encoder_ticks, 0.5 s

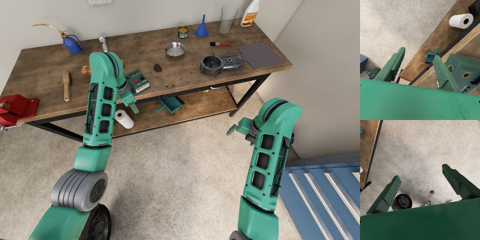R joints -8 -1 72 38 126 140 134, 525 -161 949, 0 0 -100, 0 -100 0, 104. L joints 18 -21 86 49 116 153 69, 439 380 977, 0 0 -100, 48 88 -1, 68. Torso joints 300. Camera 254 26 1501, 38 18 -91, 44 -90 0
1955,2035,2871,2477,3483,3640,3575,104,2256,1812,3025,2610,3365,3791,2831,68,300

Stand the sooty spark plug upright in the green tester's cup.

1955,2036,2871,2476,3482,3640,3575,104,2373,2005,2959,2430,3467,3657,2418,34,300
